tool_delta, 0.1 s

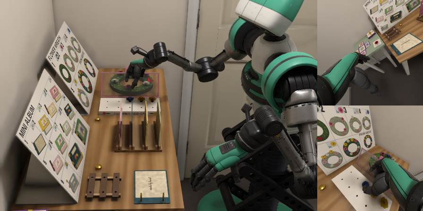R -96 811 1529, -37 92 -15, -40 -1 92, 34, tips 15 13 124, 15 81 125, 7 44 74, -10 41 66, -21 39 60. L 176 718 816, 0 100 0, 99 0 11, 96, tips 15 12 123, 21 -106 124, 4 -106 125, -13 -107 122, -28 -104 102. Base. Camera 924, 2 52 86, 100 -3 0

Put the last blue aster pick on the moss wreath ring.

R485496535499505504501t500500500i500500500m500500499r500500500l500500500 L500500500 B500500500
